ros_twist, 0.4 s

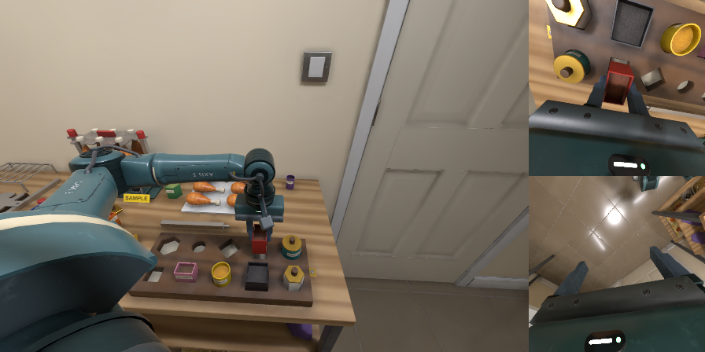R 330 -399 330, 0 0 -100, 0 100 0, 110. L 394 263 88, -1 0 -100, -52 86 1, 35. Base. Head 34 34. Camera 102 50 523, 68 47 -57, 56 -83 0

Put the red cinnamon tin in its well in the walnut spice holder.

right_twist: {linear: {x: 0.000, y: 0.000, z: 0.000}, angular: {x: 0.00, y: 0.00, z: 0.00}}
right_gripper: {position: 0.110}
left_twist: {linear: {x: 0.000, y: 0.001, z: -0.081}, angular: {x: -0.01, y: -0.01, z: 0.00}}
left_gripper: {position: 0.001}
cmd_vel: {linear: {x: 0.000, y: 0.000}, angular: {z: 0.000}}
head: {pan: 0.00, tilt: 0.00}
